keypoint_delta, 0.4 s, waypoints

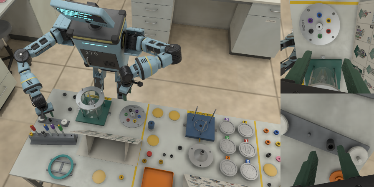R -656 1472 866, 1 100 0, -90 1 -43, 36. L -81 1223 876, -1 100 0, -40 -1 -92, 56. Base. Camera 1539, 0 81 59, 100 0 0

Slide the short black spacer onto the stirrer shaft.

R494531498 L500500500 B500500500
